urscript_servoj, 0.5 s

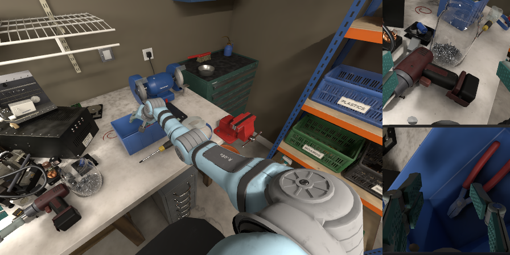R joints 58 5 38 15 -53 38, 702 -232 115, 69 11 -71, -48 -66 -57, 62. L joints 36 30 51 96 -82 -68, 535 247 133, 43 -85 -29, -81 -51 30, 120. Torso joints 443. Camera 84 -53 629, 56 -46 -69, -64 -77 0
servoj([1.0167, 0.0929, 0.6579, 0.2558, -0.9257, 0.6614]) # right
rq_move(124) # right
servoj([0.6298, 0.5200, 0.8862, 1.6842, -1.4347, -1.1937]) # left
rq_move(0) # left
set_torso([0.443])

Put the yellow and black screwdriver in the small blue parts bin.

servoj([1.0459, 0.1240, 0.9020, 0.2421, -1.2616, 0.8016]) # right
servoj([0.6282, 0.5198, 0.8905, 1.6838, -1.4337, -1.1912]) # left
